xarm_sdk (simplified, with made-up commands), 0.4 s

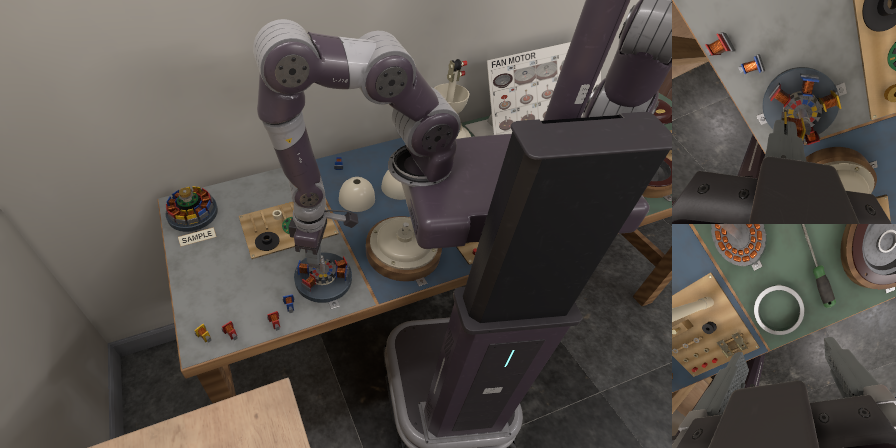R 232 -333 248, 0 0 -100, 0 -100 0, 94. L 15 424 130, 2 0 -100, 95 -30 1, 2. Base. Camera -665 402 967, 68 -3 -73, -8 -100 -3
right.set_servo_cartesian([231.7, -333.1, 247.6, -179.9, 0.1, 0.0])
right.set_gripper_position(850)
left.set_servo_cartesian([14.7, 424.0, 130.5, 179.2, -0.3, 72.5])
left.set_gripper_position(17)
base.move(0.0, 0.0, 0.0)

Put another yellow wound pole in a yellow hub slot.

right.set_servo_cartesian([231.6, -332.7, 247.8, -179.9, 0.1, 0.0])
left.set_servo_cartesian([-13.5, 423.0, 95.0, 179.7, -0.3, 75.3])
left.set_gripper_position(0)
base.move(0.1, -0.2, 0.0)
